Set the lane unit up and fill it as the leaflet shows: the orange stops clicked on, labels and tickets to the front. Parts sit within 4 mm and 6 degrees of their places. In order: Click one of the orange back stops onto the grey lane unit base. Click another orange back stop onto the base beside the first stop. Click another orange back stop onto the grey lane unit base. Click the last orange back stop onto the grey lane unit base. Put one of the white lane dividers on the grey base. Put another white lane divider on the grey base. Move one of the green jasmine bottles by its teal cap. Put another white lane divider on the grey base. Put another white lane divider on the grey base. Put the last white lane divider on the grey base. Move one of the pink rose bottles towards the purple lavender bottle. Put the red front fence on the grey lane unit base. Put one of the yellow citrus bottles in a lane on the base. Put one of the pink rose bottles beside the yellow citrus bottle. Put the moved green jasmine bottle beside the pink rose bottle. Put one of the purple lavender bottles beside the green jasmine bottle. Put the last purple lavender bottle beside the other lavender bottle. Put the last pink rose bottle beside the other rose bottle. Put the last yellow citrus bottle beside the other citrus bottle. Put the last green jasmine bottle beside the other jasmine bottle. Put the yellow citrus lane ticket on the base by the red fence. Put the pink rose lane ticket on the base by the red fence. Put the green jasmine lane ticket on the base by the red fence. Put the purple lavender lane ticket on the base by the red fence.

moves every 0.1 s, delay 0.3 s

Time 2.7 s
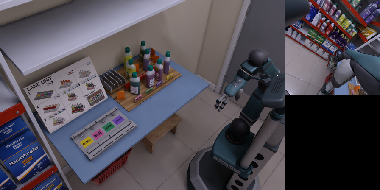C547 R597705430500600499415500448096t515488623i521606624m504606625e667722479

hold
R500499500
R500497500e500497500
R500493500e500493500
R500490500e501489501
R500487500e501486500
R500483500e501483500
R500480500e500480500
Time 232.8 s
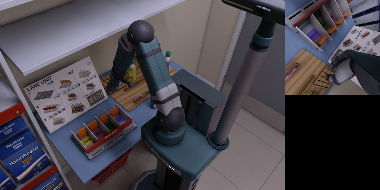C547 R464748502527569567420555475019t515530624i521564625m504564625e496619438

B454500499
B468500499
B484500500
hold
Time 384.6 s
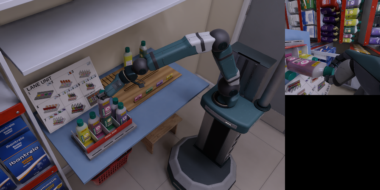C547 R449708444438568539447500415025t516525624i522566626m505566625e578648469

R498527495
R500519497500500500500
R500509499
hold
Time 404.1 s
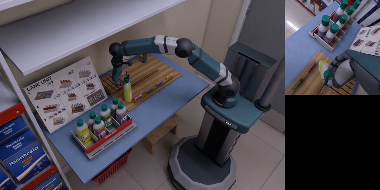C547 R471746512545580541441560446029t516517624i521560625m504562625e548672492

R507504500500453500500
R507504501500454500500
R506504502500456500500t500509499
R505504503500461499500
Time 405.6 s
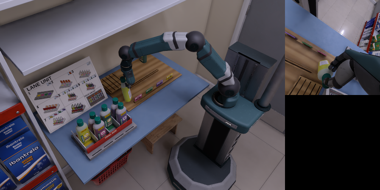C547 R474746512469579552540561431029t515518624i521560625m504562625e559660488

Rt500497500i500518501m500516501
Rt500497500i500517500m500515500
Rt501498500i500511500
Rm500504500
Rt501502500
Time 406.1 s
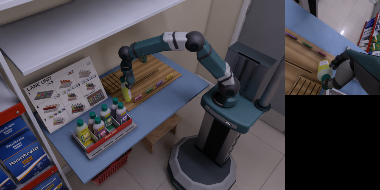C547 R474747512469580552540561431045t514513624i521573626m504574626e558660488

Rt501503500
Rt501504500
hold
Rt501505501
hold
R502493500500502500500
R506482501500505501500t501506500
R517478503500518506500t500503500
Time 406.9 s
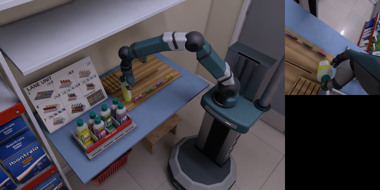C547 R474747512469580552540560431054t515511624i521580625m504580625e558661488

R531481505500533511500t500499499
R538486508499542513500
R536489511497545514500t499498500
R529492515495546513500
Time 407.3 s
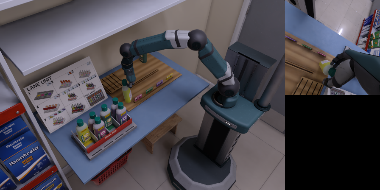C547 R477742513472579555530562428050t516516625i521580625m504580625e563657488

R523492518493547513500
R516493522492546513500
R511494525492546514500
R508495528491545515500
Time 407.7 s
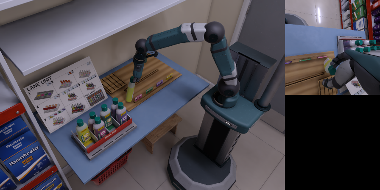C547 R492737517495577563470559425052t515514625i521581625m504580626e580647487

R507495530490544517500
R508496530490543519500
R509495530490542521500
R510496529490538521500
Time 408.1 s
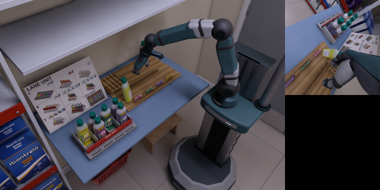C547 R498734527517586549419540457052t515514625i521581625m504580626e588644488

R510496526491533520500
R507498518494522514500
R504499509
R501500503500502501500
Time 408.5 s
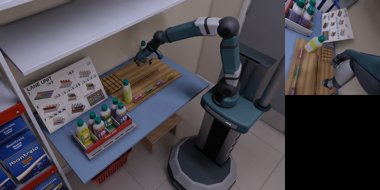C547 R501733538513596525401511508052t515514625i521581625m504580626e595642488

hold
hold
hold
B505500500
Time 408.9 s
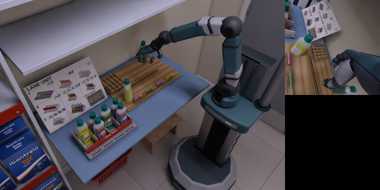C547 R503733542505598518404500528052t515514625i521581625m504580626e597641488

B518500500
B534500499
B547500499
B556500499
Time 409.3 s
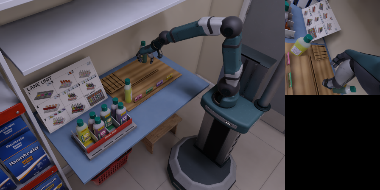C547 R503733542505598518404500528052t515514625i521581625m504580626e597641488

B559500500
B557500499
B550500499
B539500499
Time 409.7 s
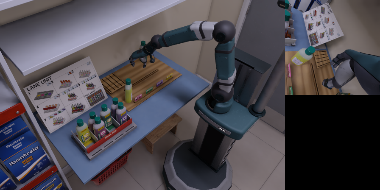C547 R490733530505598518404500528052t515514625i521581625m504580626e584641476

B524500500
hold
hold
hold
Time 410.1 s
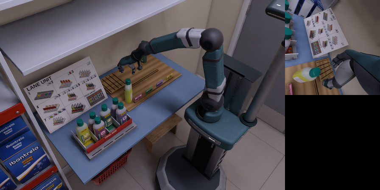C547 R474733516505598519404500528052t515514625i521581625m504580626e569641462

hold
hold
hold
hold
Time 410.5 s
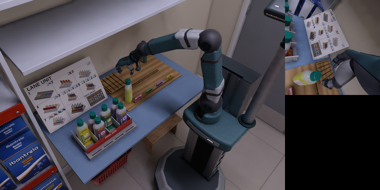C547 R473733515505598518404500528052t515514625i521581625m504580626e567641460

hold
R496499495499501500500t500502500i500497500m500497500
R494500491498501501500t500506499m500498499
R495509493499499500500t500502500m500498500
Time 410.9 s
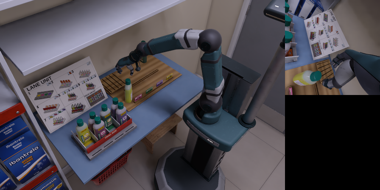C547 R473733515505598518404500528052t515514625i521581625m504580626e567641460

R497518497501497499500t501508499i500495500m500497500
R499516500t500499500i500499500m500499500
R500507500501499500500t500498500i500501500
Ri500502500m500501500
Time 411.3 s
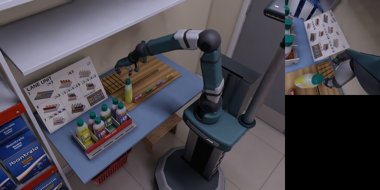C547 R471734512505598517404500528046t515517624i521578625m504578625e566641460

hold
hold
hold
hold
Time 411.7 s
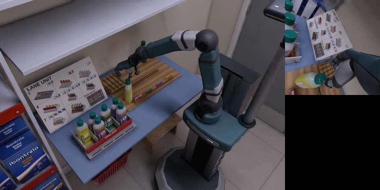C547 R471738512505598518403500526046t515517624i521577625m504577625e564642461

B501500500
B509500500
B523500500
B539500500
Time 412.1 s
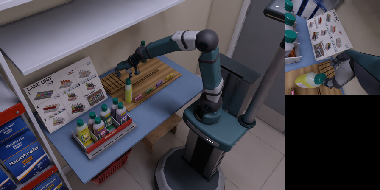C547 R471738512505598518403500526046t515516624i521577625m504577625e564642461

B551500500
B557500500
B557500500
B551500500
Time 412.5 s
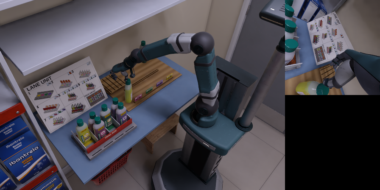C547 R463738505505598518403500526046t515516624i521577625m504577625e558642456

B539500500
B523500500
hold
hold
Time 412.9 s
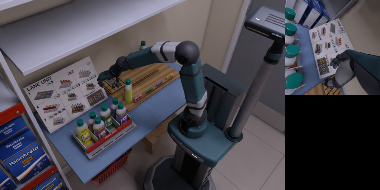C547 R446738489505598519403500526046t515516624i521577625m504577625e541642440

hold
hold
hold
hold
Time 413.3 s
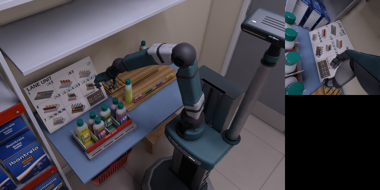C547 R444738487505598518403500526046t515516624i521577625m504577625e537642436

hold
hold
R501495502495507501500t500498500i500502500m500502500
R504490505489516503500
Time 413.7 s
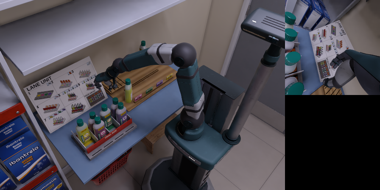C547 R444738487505598518403500526046t515516624i521577625m504577625e537642436

R507488509483526505500
R510489512480533506500
R512491514478538506500
R514492514477539505500
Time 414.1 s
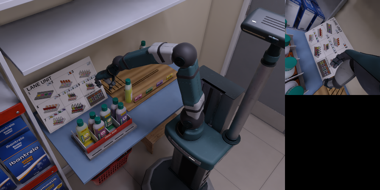C547 R445735488504600508408501540049t515515624i521579625m504579625e538642436

R516494515478540505500
R518495515479541504500
R520496515479541503500
R521497515480542502500
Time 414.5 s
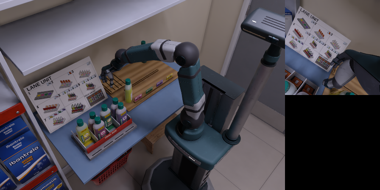C547 R449731492492597477441514579050t515514624i521579625m504579625e540641437

R523498516481542502500
R523499515482543501500
R524500514483543500500
R524501514484543499500
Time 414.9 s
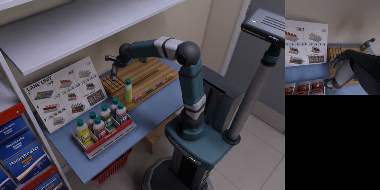C547 R456730497468587461493538592050t515514624i521579625m504579625e542641438

R523502513485543499500
R522504512486544498500
R520505510488544498500
R518506509489545498500
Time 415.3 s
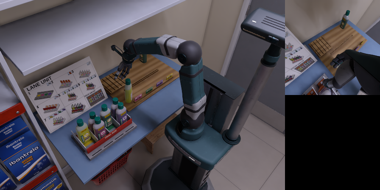C547 R465729503445578469544558568050t515514624i521579625m504579625e543641439

R515508507491545498500
R513510506492545497500
R510511505493543497500
R508512505495540498500
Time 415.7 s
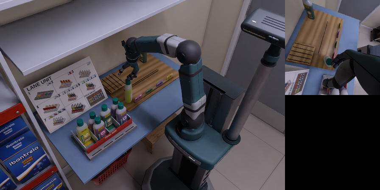C547 R472731507435576495574564518050t515514624i521579625m504579625e543641440

R505512503497531498500
R503511502498520499500
R501506501499510499500
hold
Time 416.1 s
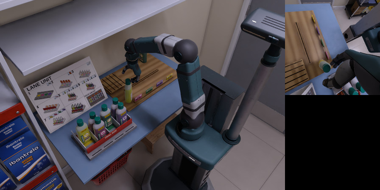C547 R477736511444579525572561468050t515514624i521579625m504579625e540643443

hold
hold
hold
hold
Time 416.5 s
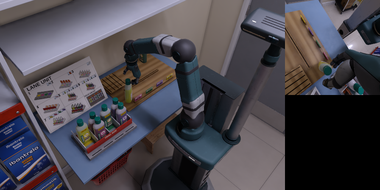C547 R477738511449580531568560458050t515514624i521579625m504579625e538643445

hold
R500509500t500506500i500495500m500495500
R500518499
R500523499i500495500m500495500
R500520500t500504500i500495500m500495500
R501513500t500504500i500495500m500495500
Rt500499500i500495500m500495500
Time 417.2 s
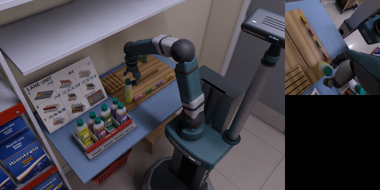C547 R477742511449580531568560458043t515518624i521576626m504576625e537644446

R500502500500500500500i500495500m500495500
Ri500495500m500495500
Ri500494500m500495500
Rt501502500i500497500m500495500
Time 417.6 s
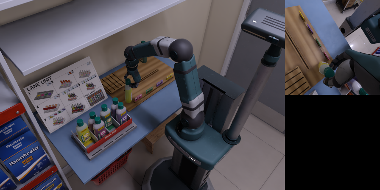C547 R478747511449580532568560458037t515518625i521570626m504570625e536644447

Ri500500499m500495500
Rm500495500
Rt501506499i500497499m500500499
R500501500500498500500t501511499i500494500m500499499
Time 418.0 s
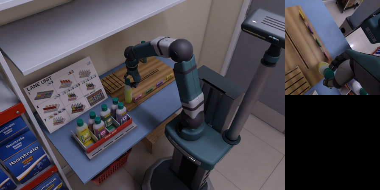C547 R477747511448580532568560458035t514515625i521565626m504564625e536644447

R500501502500486500500
R501501504500472500500i500495499
R501501506500462499500
R501501506500458499500
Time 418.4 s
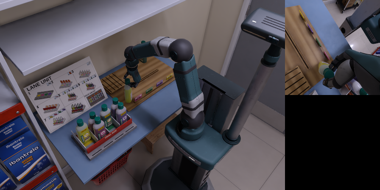C547 R477747511448580531568561459034t515515624i521564625m504563625e536644447

R500501506500457499500
R499501506500457499500
R498501505500458499500
R497501505500458500500t498510498
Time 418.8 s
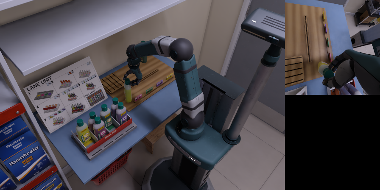C547 R477747512440580504579561495033t516515625i521563625m504563626e537645449

R496502505500457500500t498510499i500498500
R496502504500457500500i500499500
R496502503500460500500
R496502503500466500500
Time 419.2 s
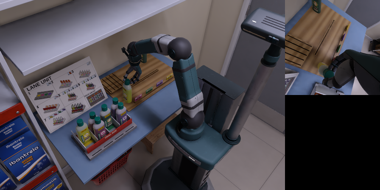C547 R477747513448580470569560541032t516515625i521561625m504563625e535646453

R497502502500479500500
R499502501500491500500
Ri500498500
hold
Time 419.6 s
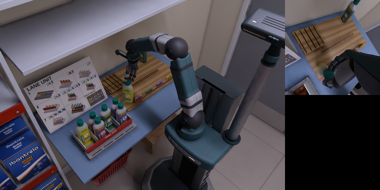C547 R476747514472580447537560571032t515515625i521561625m504563625e533649457

Rt499507499
Rt500503500i500500499m500499500
Rt500499500i500502500m500501500
Rt500497500i500504500m500504500
Rt500496500i500506501m500506500
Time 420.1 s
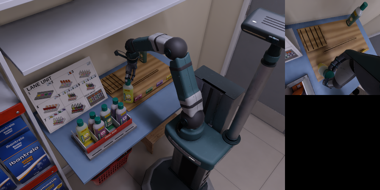C547 R476747514476580445532560573032t515515625i521560625m504563625e532649457

Rt500492499i500518500m500517500
Ri500516500
Rt500497500i500512500
Rt500505500
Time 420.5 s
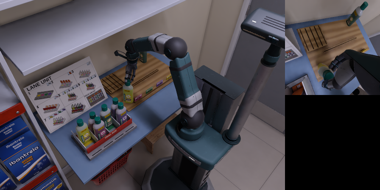C547 R476748514476580445532560573041t515509625i521565625m504567625e532649457

Rt500508500i500502500
hold
Rt500504500
R500498499
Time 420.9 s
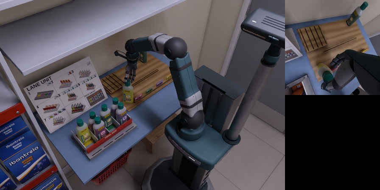C547 R476748514476580445532560573057t515507624i521579625m504580625e532649457

R501488499501497501500t500503500
R501477499504493503500
R504475497512482508500t500501500
R505480493521470511500
R504482489525462510500
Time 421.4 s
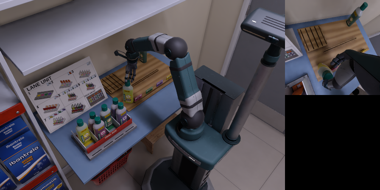C547 R476746513476580445530560574053t515513624i521580625m504581625e533648456

R501484487526460506500
R495489487525459502500
R490495488524458498500
R489501492524460495500
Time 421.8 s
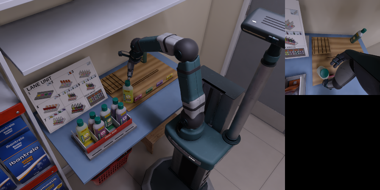C547 R478737512484590459492540591052t515514624i521580625m504581625e542642444

R491505495523463494500
R494508496518472495500
R496508497512482496500
R498506499506491498500
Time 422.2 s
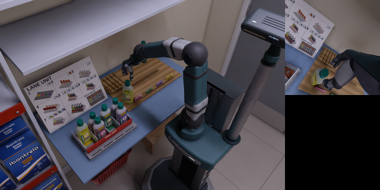C547 R476735508501599489440510580052t515514624i521580625m504581625e548640435

hold
hold
hold
hold
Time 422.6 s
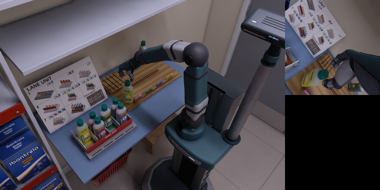C547 R475738508508599510420500560052t515514624i521580625m504581625e548640434

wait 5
R500510500t500505500i500495500m500495500
R500519500
R500524500i500495500m500495500
R500521500t500504500i500495500m500495500
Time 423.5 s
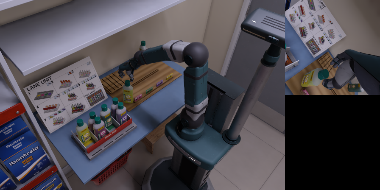C547 R475738508508599510420500560052t515514624i521580625m504581625e548640434

R500513500i500495500m500495500
Rt500503500i500495500m500495500
Rt500503500i500496500m500495500
Rt500504500i500496500m500495500
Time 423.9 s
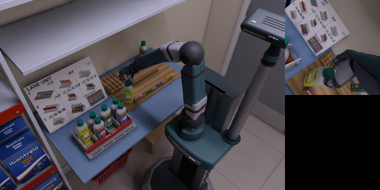C547 R475746508508599510420501560041t515518624i521575625m504575625e545641438

Ri500496500m500495500
Rt500504500i500496500m500495500
Rt500504500i500496500m500495500
Rt499500500i500499500m500499500
